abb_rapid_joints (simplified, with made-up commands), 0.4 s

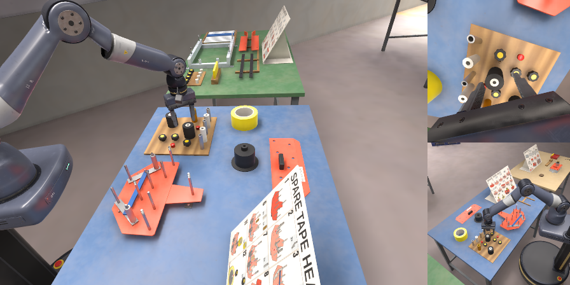R joints -31 63 58 0 59 103, 559 302 92, 0 -1 -100, -95 -32 0, 64. Torso joints 576. Base. Camera 625 -569 625, 4 79 -61, 99 -12 -9
MoveAbsJ [-31.2,62.9,58.4,-0.3,58.9,102.8], v10, fine, tool0;
g_MoveTo 64.3;
Set_torso [576.3];
Set_base [0.0,0.0,0.0];

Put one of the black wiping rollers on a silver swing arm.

MoveAbsJ [-32.0,65.4,53.9,-0.2,60.4,101.9], v50, fine, tool0;
Set_base [-0.2,-0.2,0.0];
